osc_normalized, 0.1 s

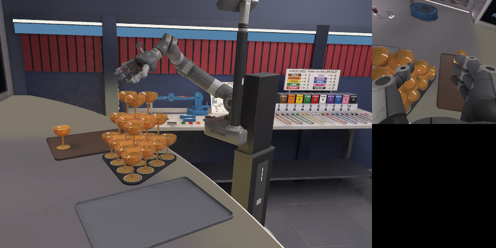R 234 624 368, 10 81 -58, 99 -13 0, 96, tips 0 -61 176, 30 58 178, 0 59 178, -30 58 178. Base. Camera -957 1402 575, 68 -67 -29, -69 -72 3

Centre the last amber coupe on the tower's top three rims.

[0.123, 0.050, -0.056, -0.003, 0.001, -0.021, -0.27, 0.000, 0.000, 0.000, 0.000, 0.000, 0.000, 0.000, 0.000, 0.000, 0.000, 0.000, 0.000, 0.000, 0.000, 0.000]
